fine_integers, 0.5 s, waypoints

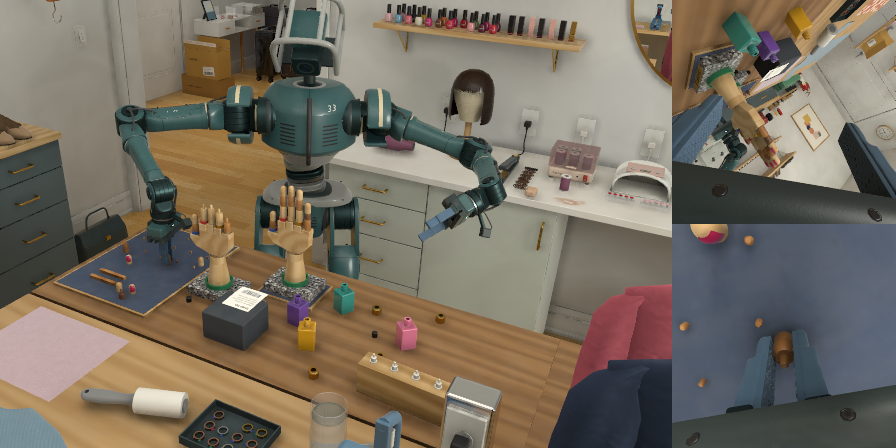R 383 -399 31, -1 0 -100, 95 -33 -1, 16. L 545 304 212, 37 -85 -38, 72 0 70, 100. Base. Camera 2016 -13 960, -89 5 -45, 4 100 3
38299,-39917,3078,-25532,-18190,23,1568,54546,30445,21183,16622,10446,-2039,9976,0,0,0

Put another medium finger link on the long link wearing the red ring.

41144,-36583,17484,-26273,-17198,3,47,54546,30446,21185,16622,10447,-2039,9976,-2,-1,-2
